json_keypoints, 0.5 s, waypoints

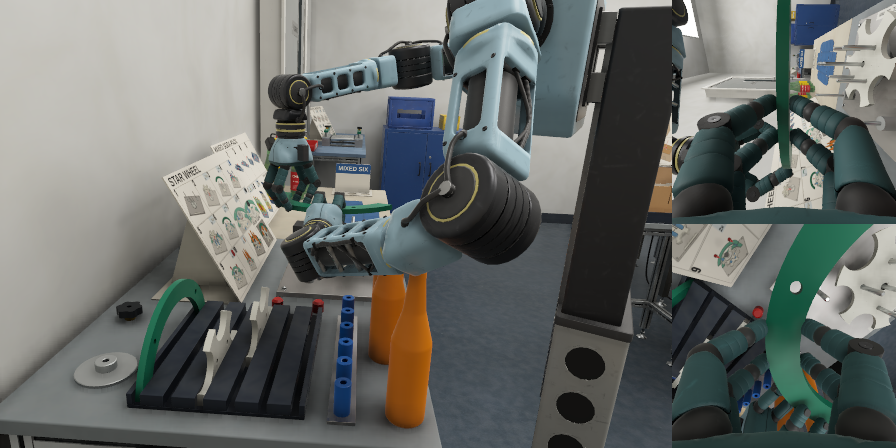R 467 107 190, -2 -1 -100, -36 -93 2, 24, tips 19 -19 130, 19 21 130, -19 22 130, -19 -20 130. L 364 116 189, 36 -93 4, 1 -4 -100, 8, tips 18 11 130, 19 -13 131, -19 -12 131, -19 13 131. Base. Camera -78 879 426, 47 -83 -29, -86 -50 4
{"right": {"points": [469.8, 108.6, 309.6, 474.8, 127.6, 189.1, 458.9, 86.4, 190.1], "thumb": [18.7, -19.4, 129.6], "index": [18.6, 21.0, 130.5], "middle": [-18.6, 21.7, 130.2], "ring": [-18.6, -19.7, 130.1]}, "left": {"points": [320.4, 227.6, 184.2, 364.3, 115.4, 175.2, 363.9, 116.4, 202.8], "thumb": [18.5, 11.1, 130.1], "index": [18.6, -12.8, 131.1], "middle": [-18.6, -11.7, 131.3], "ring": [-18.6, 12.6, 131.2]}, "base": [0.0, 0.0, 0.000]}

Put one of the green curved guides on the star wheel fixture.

{"right": {"points": [470.2, 106.6, 310.7, 473.1, 118.8, 190.4, 461.9, 91.3, 191.0], "thumb": [18.6, 4.1, 118.9], "index": [18.6, -15.6, 109.7], "middle": [-18.6, -15.1, 110.2], "ring": [-18.6, 15.3, 110.1]}, "left": {"points": [299.0, 274.7, 185.1, 344.6, 163.6, 163.6, 344.8, 163.8, 207.5], "thumb": [18.6, 20.2, 130.3], "index": [18.6, -20.3, 130.6], "middle": [-18.6, -20.4, 130.4], "ring": [-18.6, 20.2, 130.6]}}
